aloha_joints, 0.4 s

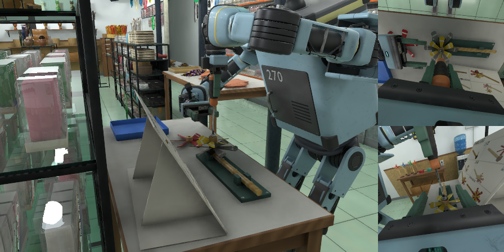R joints 45 50 -52 113 -39 38 -92, 379 -60 150, 2 100 0, 100 -2 0, 70. L joints 118 15 -86 110 99 -93 -93, 372 3 242, 2 0 -100, 16 99 0, 29. Torso joints 461. Base. Camera 800 932 432, -32 -90 -29, -94 34 -2
[2.065, 0.264, -1.504, 1.923, 1.726, -1.624, -1.631, 0.26, 0.788, 0.865, -0.906, 1.979, -0.673, 0.669, -1.612, 0.63, 0.461, 0.000, 0.000, 0.000]

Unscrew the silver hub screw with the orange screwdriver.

[2.101, 0.255, -1.556, 1.917, 1.745, -1.574, -0.742, 0.00, 0.785, 0.864, -0.906, 1.975, -0.672, 0.672, -1.615, 0.63, 0.462, 0.000, 0.000, 0.000]
